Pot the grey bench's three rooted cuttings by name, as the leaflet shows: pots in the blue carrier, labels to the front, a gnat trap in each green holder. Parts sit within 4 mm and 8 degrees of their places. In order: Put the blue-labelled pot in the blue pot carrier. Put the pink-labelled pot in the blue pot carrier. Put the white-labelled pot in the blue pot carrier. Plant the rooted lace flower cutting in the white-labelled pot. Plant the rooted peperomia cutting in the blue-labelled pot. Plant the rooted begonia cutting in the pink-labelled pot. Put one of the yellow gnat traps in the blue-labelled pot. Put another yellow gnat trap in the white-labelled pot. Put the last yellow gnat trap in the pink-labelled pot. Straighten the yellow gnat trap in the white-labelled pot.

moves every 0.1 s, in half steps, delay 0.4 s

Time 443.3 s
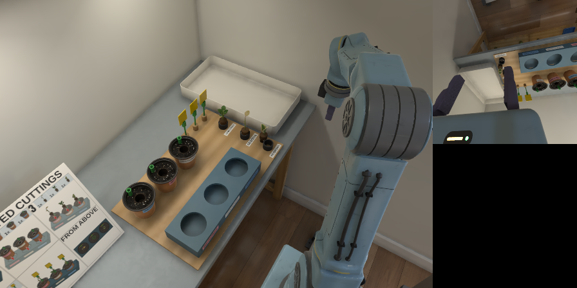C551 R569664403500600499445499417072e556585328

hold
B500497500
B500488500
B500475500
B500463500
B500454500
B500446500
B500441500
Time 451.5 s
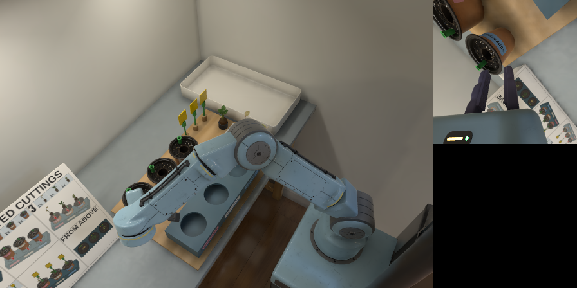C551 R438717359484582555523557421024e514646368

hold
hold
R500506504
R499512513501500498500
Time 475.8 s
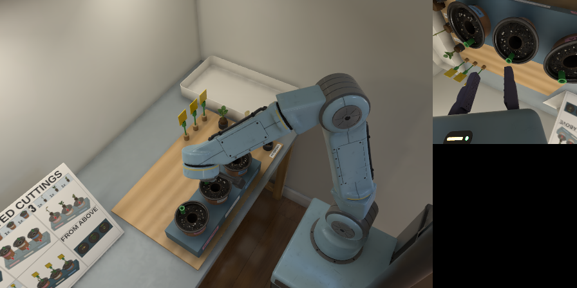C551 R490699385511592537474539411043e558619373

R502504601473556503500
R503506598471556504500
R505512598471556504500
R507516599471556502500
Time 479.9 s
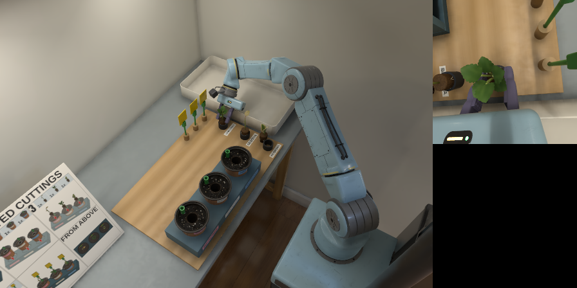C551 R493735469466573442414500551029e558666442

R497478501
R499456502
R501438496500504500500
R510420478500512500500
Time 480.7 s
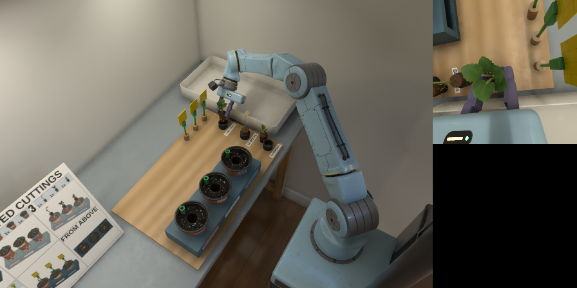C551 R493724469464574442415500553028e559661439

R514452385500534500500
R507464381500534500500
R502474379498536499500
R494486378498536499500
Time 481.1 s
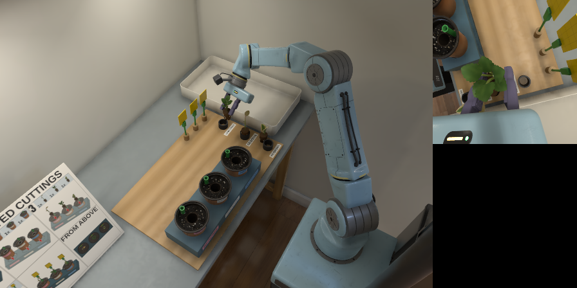C551 R498707452453573451427500569028e567640423

R487494379500534500500
R480504381500534500500
R474512385500532500500
R472522401500526500500
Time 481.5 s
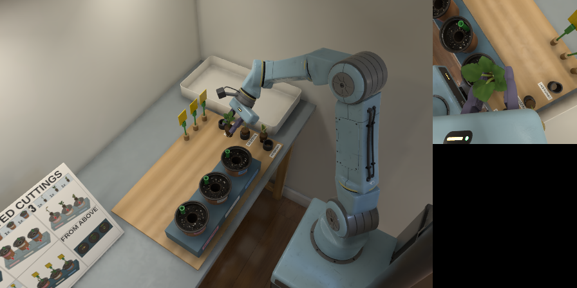C551 R499700426442573465449500586028e574622394

R471528420500520500500
R472530440500514500500
R476530456500510500500
R486524475500506500500
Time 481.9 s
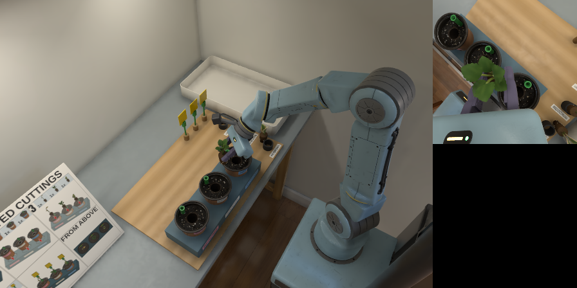C551 R494702401435574481472500596028e578615371

R494518489
R497508497500502500500
hold
hold
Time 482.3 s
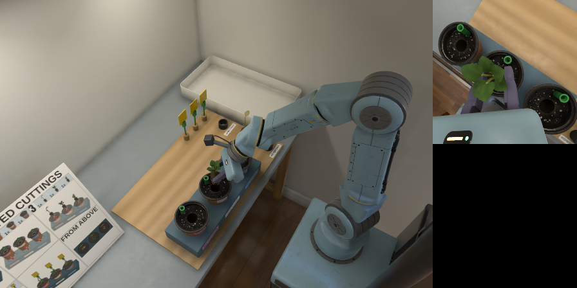C551 R489708389434574488482500598028e577615368

hold
hold
hold
R502508501501498503500
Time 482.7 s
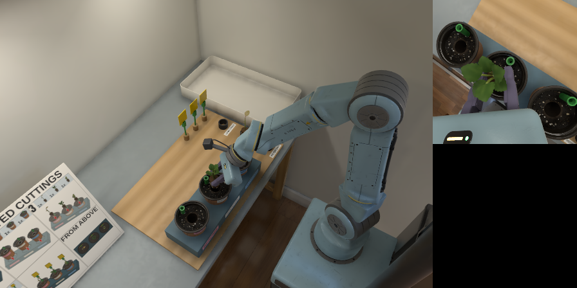C551 R489710388434574489483500599028e575615369

R504516500502498505500
R503524499
R501532498501498503500
R500534500501498503500
R500528500e486508531
R501522498
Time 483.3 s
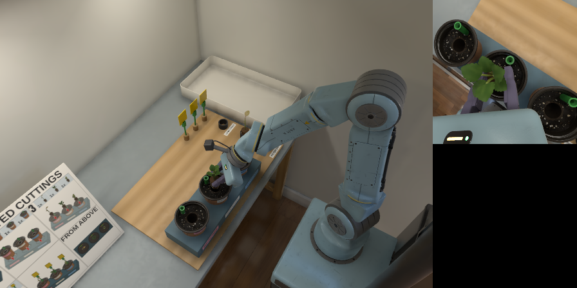C551 R489711388432573489483499598028e575615370

R502518501
R500512500
R500506500
hold
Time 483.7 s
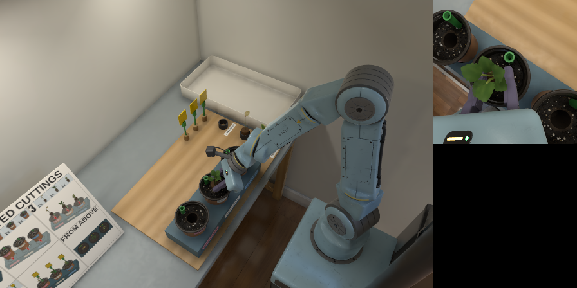C551 R489718388431572489482498598028e571617376

hold
R500500500500500500510
R500500500500500500508
hold
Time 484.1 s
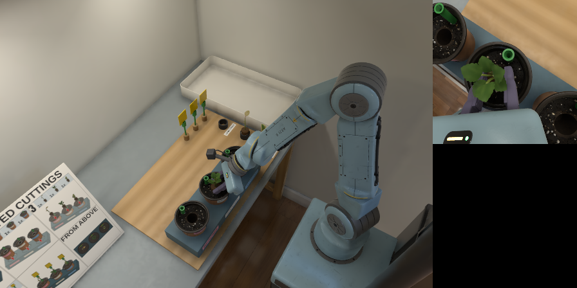C551 R489721388431572489482498598028e569618379

hold
hold
R499500502
R501498503
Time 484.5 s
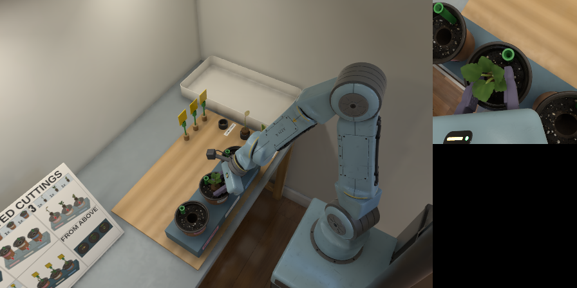C551 R489721388431572489482498598037e569618379

R507494505
R512486507
R527470508
R544458513500502500500
R572456524500504500500
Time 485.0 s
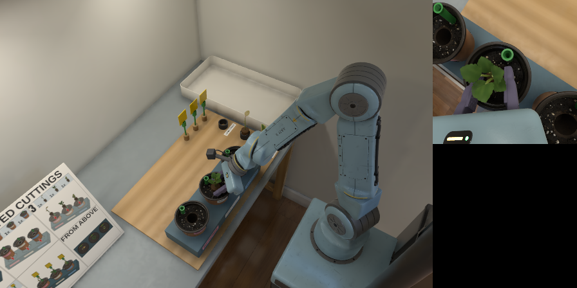C551 R489721388431572489482498598036e569618379

R592466540501506498500
R602480559499510497500
R603494576499512497500
R597506589499514497500
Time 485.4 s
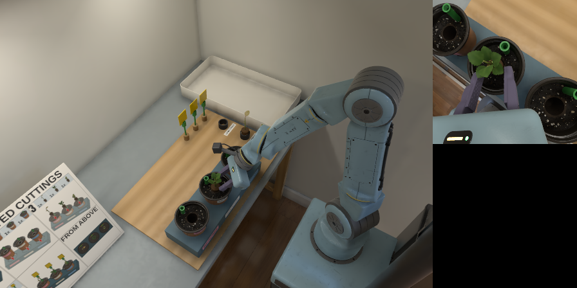C551 R495715390431572489482498598036e576615371

R590514595498514499500
R583522603498514499500
R575528610501514498500
R564532612501514498500
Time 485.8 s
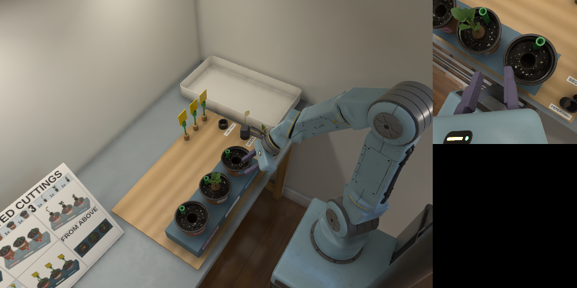C551 R516710402431572494489498599036e584614359

R553536613499514497500
R540540603499512497500
R525540591501510498500e511528588
R511536573e508526574
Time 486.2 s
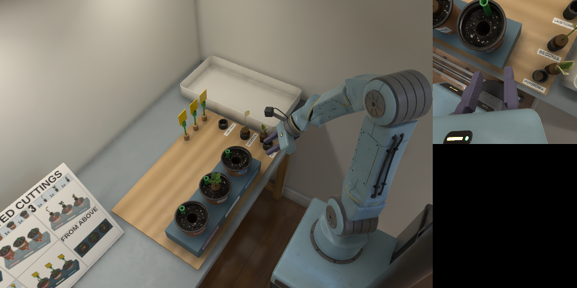C551 R534714424431573500499499600036e585615373

R501530554500504500500
R492524531500504500500
R492518516
R494508504
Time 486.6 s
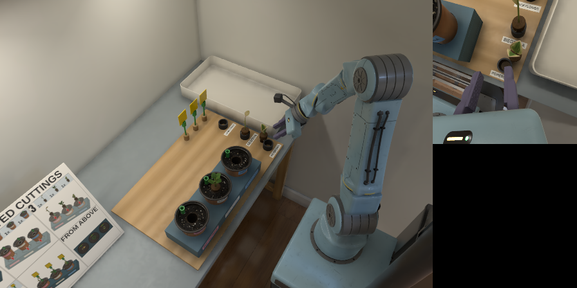C551 R543722446432574505508500600036e586620393

R497502501
hold
hold
R493504502500500500506
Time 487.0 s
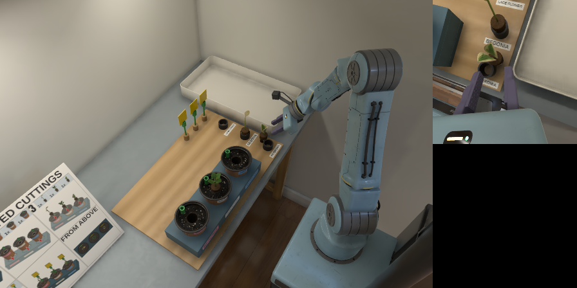C551 R542727454433574507510500599036e586624403

R487512501
R478522502500498500500
R470526501
R470528499
R477524498
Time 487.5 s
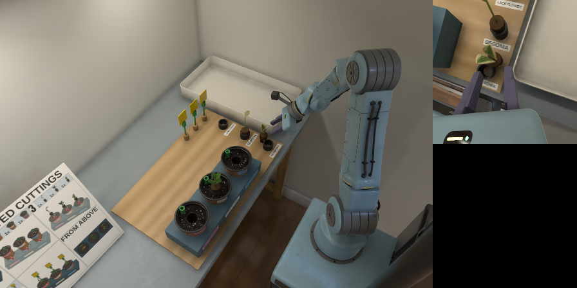C551 R542727454433573507510500599038e586624403

R484516496
R490508494
hold
R500502500
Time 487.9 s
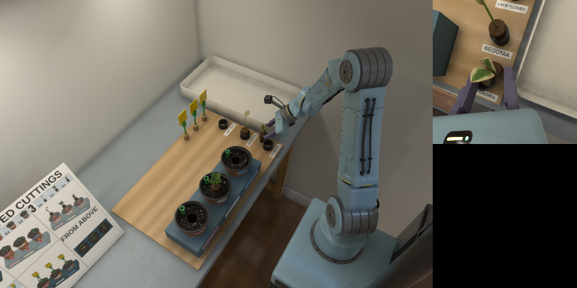C551 R536733454433574506509500600042e583627408

hold
hold
R501500498500500500483
hold
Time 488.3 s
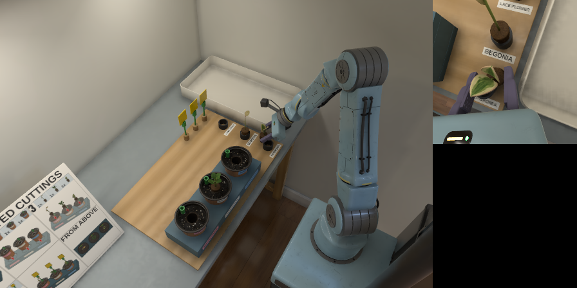C551 R533735453433574506509500600042e582628410

hold
hold
R499498502
R499490502
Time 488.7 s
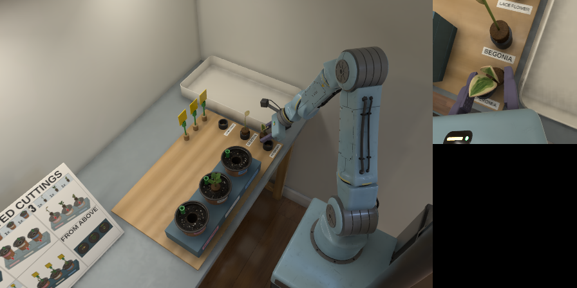C551 R534735453433574506509500600042e582628410

R500480500500498500495
R501460496500496500500
R503442493500490500500
R508434479500472500500
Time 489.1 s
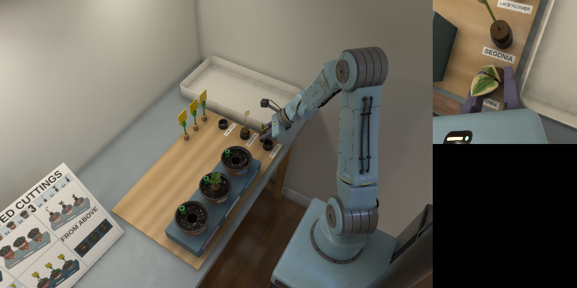C551 R534735453433574506509500600028e582628410

R516432463499454502500
R521434452500444500500
R518438447500440500500
R514444447500438500500
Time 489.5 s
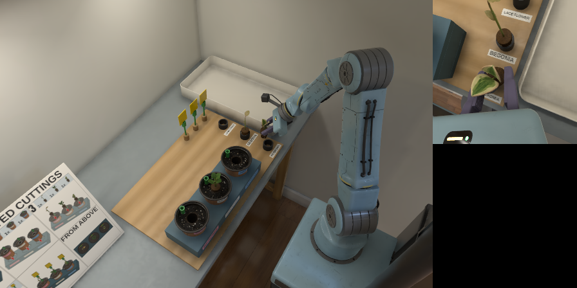C551 R534727453432574504506500600028e582625403

R512448447500436500500
R508452445498436499500
R506454446497438501500
R503456448499438502500
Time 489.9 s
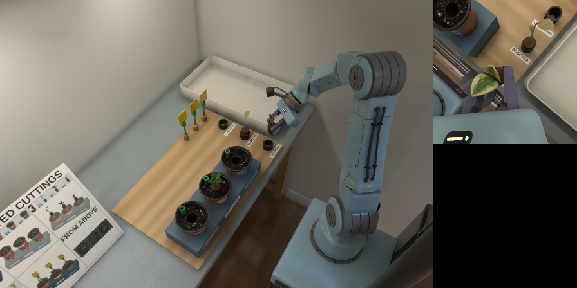C551 R538712443436573478467499595028e585621395

R499460448499438502500
R495464447500436500500
R490468447500436500500
R483474449499436502500
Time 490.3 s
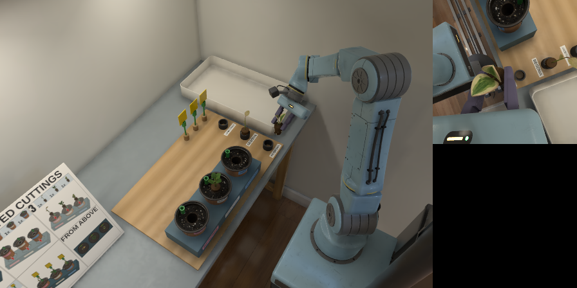C551 R540702431452573451428500570028e585620391

R476480450499436502500e488502504
R470486454500438500500
R466494459500440500500
R458504465500438500500
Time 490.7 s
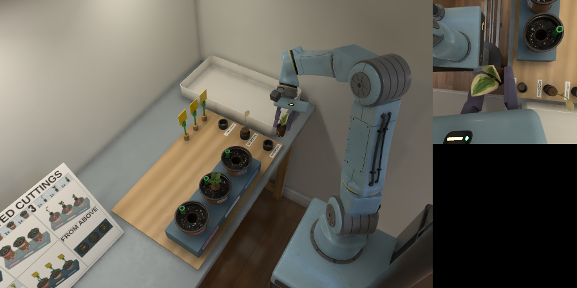C551 R539693420479574436405499530028e583619388

R453512471500440500500
R451522477500440500500
R448530484500440500500
R447536492499440502500
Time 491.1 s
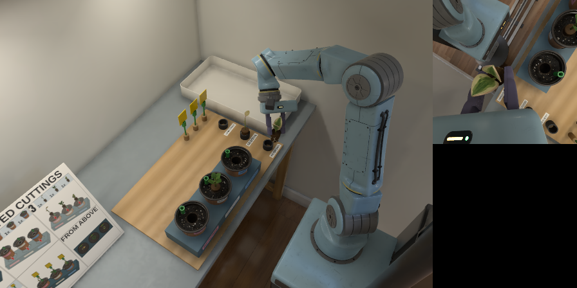C551 R534690410511574433402499483028e579619390

R449540498499444502500
R452542501502450501500
R457542505502456501500
R466538506500464500500e458532527
